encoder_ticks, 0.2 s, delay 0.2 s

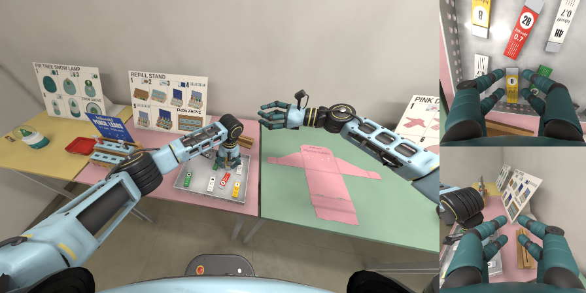R joints 59 64 -63 97 -39 37 -162, 575 -158 249, 43 86 -26, 90 -43 5, 16, tips 19 -16 131, 19 16 131, -19 16 132, -19 -16 131. L joints 62 0 -70 62 56 -92 -36, 507 -33 30, 0 1 -100, 4 100 1, 28, tips 19 22 131, 19 -22 131, -19 -22 131, -19 22 131. Torso joints 737. Base. Head 1 49. Camera 132 -1 584, 65 1 -76, 1 -100 0
2718,2779,1332,3147,1609,2469,203,16,19,-16,131,19,16,131,-19,16,132,-19,-16,131,2752,2045,1248,2752,2682,997,1644,28,19,22,131,19,-22,131,-19,-22,131,-19,22,131,737,0,0,2048,2054,2609

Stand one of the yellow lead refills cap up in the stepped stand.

2718,2778,1332,3147,1609,2469,203,16,19,-17,131,19,17,131,-19,16,132,-19,-16,131,2743,2038,1242,2733,2675,1012,1637,28,19,22,131,19,-22,131,-19,-22,131,-19,22,131,737,0,0,2048,2054,2609
